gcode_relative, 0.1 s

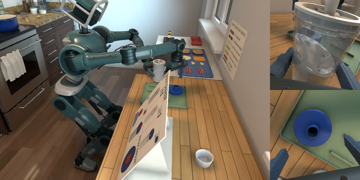R 595 -63 83, 1 -1 -100, -68 -73 0, 110. L 493 55 54, 57 -80 -20, -81 -58 -1, 77. Base. Camera 544 -1151 643, -15 84 -52, 98 18 1

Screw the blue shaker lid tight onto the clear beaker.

T2 G91 G1 X0.0 Y0.0 Z0.0 A0.0 B0.0 C0.0 S66.8
